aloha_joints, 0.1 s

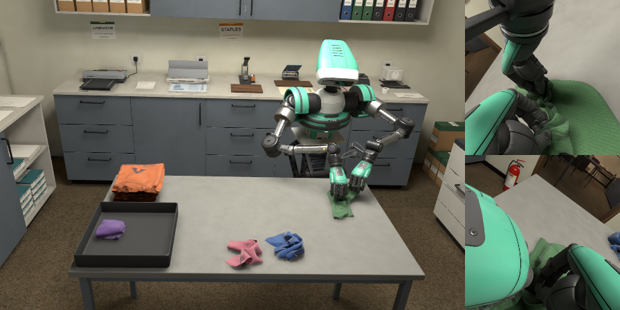R joints 55 40 -49 105 29 -82 61, 581 -157 36, 3 9 -100, 98 -22 1, 0, tips 16 48 121, 21 57 126, 4 54 124, -13 51 121, -28 52 109. L joints 86 24 -85 88 72 -52 10, 544 -69 48, 1 -2 -100, -55 83 -2, 0, tips 18 -44 121, 22 -60 126, 4 -56 124, -13 -53 122, -28 -55 109. Torso joints 216. Base. Camera 1999 -1075 1012, -87 23 -44, 24 97 3
[1.497, 0.417, -1.478, 1.542, 1.259, -0.903, 0.167, 0.00, 0.018, -0.044, 0.121, 0.022, -0.060, 0.126, 0.004, -0.056, 0.124, -0.013, -0.053, 0.122, -0.028, -0.055, 0.109, 0.951, 0.695, -0.862, 1.830, 0.510, -1.426, 1.068, 0.00, 0.016, 0.048, 0.121, 0.021, 0.057, 0.126, 0.004, 0.054, 0.124, -0.013, 0.051, 0.121, -0.028, 0.052, 0.109, 0.216, 0.000, 0.000, 0.000]

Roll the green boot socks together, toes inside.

[1.511, 0.417, -1.502, 1.546, 1.276, -0.900, 0.167, 0.00, 0.019, -0.065, 0.111, 0.020, -0.043, 0.118, 0.004, -0.050, 0.122, -0.013, -0.053, 0.122, -0.028, -0.055, 0.109, 0.940, 0.700, -0.866, 1.842, 0.504, -1.428, 1.076, 0.00, 0.018, 0.068, 0.110, 0.020, 0.041, 0.119, 0.004, 0.049, 0.122, -0.013, 0.051, 0.121, -0.028, 0.052, 0.109, 0.217, 0.000, 0.000, 0.000]
